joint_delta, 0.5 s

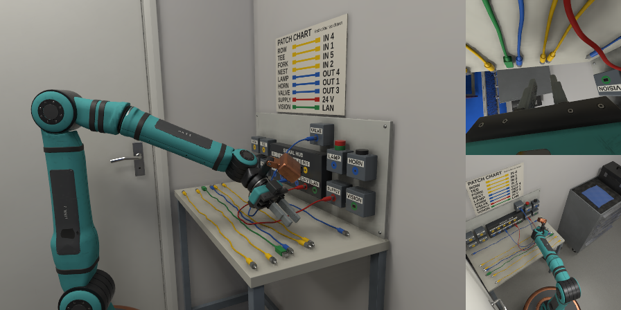R joints 24 -6 120 -64 43 89, 581 -379 70, 25 -78 -57, 95 31 -1, 28. Camera 63 -1054 406, 45 88 -18, 89 -46 -3

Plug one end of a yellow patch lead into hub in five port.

R498502505494499510500
